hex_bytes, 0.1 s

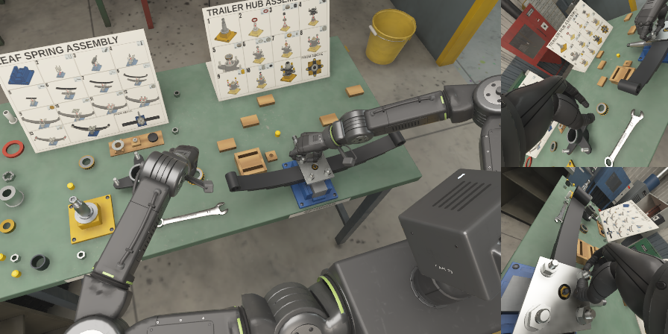R 178 892 517, -8 100 1, -99 -8 11, 7, tips 14 25 91, 15 52 92, 5 37 61, -8 34 55, -18 33 50. L -113 755 399, 0 100 1, -13 1 -99, 6, tips 12 -26 104, 13 -52 105, 5 -36 63, -8 -34 56, -18 -33 50. Base. Camera 988, 3 88 48, 100 -3 0

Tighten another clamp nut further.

800800800800800800EAF8078457E780E7E07DE800800800800800800800800800800800800800800800EE6800800800800800800800800800800800800800800800800800800
